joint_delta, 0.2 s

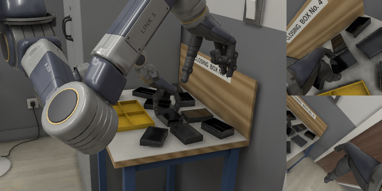R joints 84 81 -46 102 80 -98 9, 415 -423 298, 0 0 -100, 100 0 0, 96, tips 15 -12 123, 23 106 124, 6 106 125, -10 40 66, -21 39 60. L joints -66 52 63 76 -44 -64 -3, 563 -41 28, 0 0 -100, -99 11 0, 58, tips 15 -11 125, 24 -84 125, 6 -84 125, -10 -40 61, -21 -40 55. Torso joints 578. Base. Camera -38 -952 514, 45 81 -37, 88 -48 1

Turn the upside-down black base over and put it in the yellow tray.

Rt500500500i500500500m500500500r500500500l501500501 L499502499503499496499485t501486499i499508500m500506499r500500498l500500498 B500500500
